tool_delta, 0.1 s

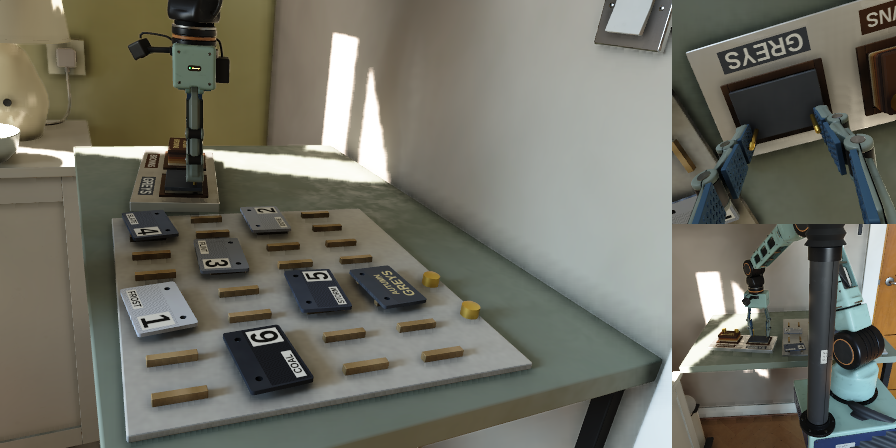R -199 260 861, 1 100 1, -23 -1 97, 63. Base. Camera 319, 4 37 93, 99 -11 0

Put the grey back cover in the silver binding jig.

R500500503499500500494
